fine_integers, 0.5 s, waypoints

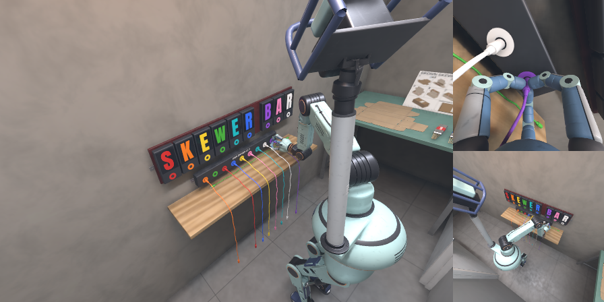R 575 -256 866, 99 -4 -10, 1 -87 50, 7, tips 0 -14 131, 11 2 131, -9 5 131. Base. Camera -243 711 1661, 68 -47 -56, -62 -78 -10
57538,-25573,86631,20248,4954,18126,718,0,-1392,13124,1051,177,13082,-915,451,13148,0,0,0

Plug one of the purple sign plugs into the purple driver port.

57365,-25622,86641,20183,4972,18154,1988,0,976,11145,-1958,-1169,9793,1998,-1091,9765,51,-6,6
